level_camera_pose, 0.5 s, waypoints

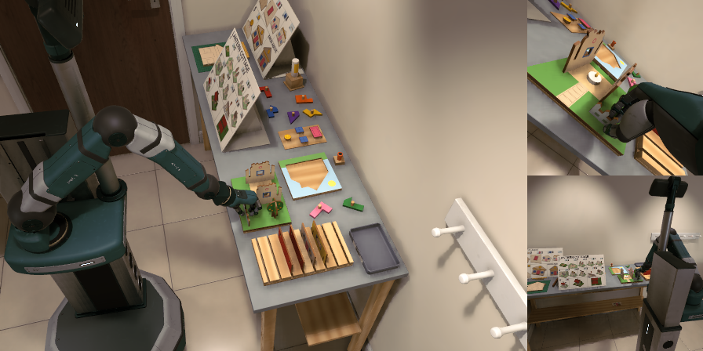R -39 1252 908, 4 100 5, 96 -5 28, 14, tips 15 33 124, 21 61 126, 3 61 125. Base. Camera 2072, 1 76 65, 100 -1 0
R490813477504600505596495528014t500500500i500500500m500500500 B500500500

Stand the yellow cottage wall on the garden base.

R495796476506600501595494532013m501500500
